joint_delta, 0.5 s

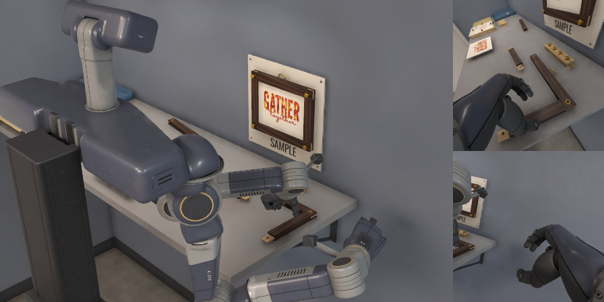R joints 31 10 22 99 73 -83 -45, 471 -336 1061, 54 50 -68, 79 -1 62, 44, tips 15 17 124, 23 76 125, 6 77 125, -10 41 66, -22 39 59. L joints -43 52 -4 46 -40 -106 130, 552 -50 987, 38 -1 -92, -8 -100 -2, 44, tips 15 -17 125, 24 -76 125, 7 -76 125, -10 -40 66, -21 -39 59. Torso joints 689. Base. Camera -607 -1062 1964, 60 65 -46, 73 -69 -3

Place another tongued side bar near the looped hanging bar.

R500500500500500500500501t500500500i500500500m500500500r500500500l500500500 L555377427735456520295499t500500499i500500500m500500500r500500500l500500499 B500500500
